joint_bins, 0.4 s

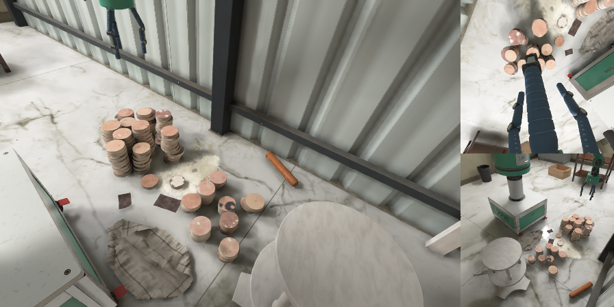R joints -24 51 30 76 0 24 24, 696 296 490, -1 0 -100, 0 -100 0, 98. Torso joints 18. Camera 328 -523 814, 56 45 -69, 68 -72 9

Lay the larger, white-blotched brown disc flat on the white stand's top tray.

131 170 118 88 128 136 125 195 128
